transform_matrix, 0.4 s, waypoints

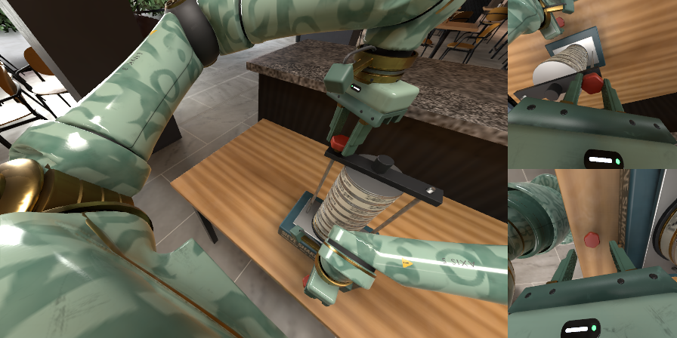R 317 -15 80, 1 0 -100, 99 11 1, 60. L 466 86 365, 0 0 -100, 50 86 0, 36. Base. Camera 159 50 575, 51 43 -74, 64 -77 0
right matrix: -0.106 0.994 0.007 0.317 0.994 0.106 0.000 -0.015 0.000 0.007 -1.000 0.080; gripper: 0.060
left matrix: -0.865 0.502 -0.001 0.466 0.502 0.865 0.001 0.086 0.002 0.000 -1.000 0.365; gripper: 0.036
base: 0.000 0.000 0.000

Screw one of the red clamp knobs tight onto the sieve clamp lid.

right matrix: -0.106 0.994 0.007 0.316 0.994 0.106 -0.001 -0.014 -0.001 0.006 -1.000 0.080
left matrix: -0.121 0.993 0.003 0.468 0.993 0.121 -0.007 0.088 -0.007 0.002 -1.000 0.365; gripper: 0.026
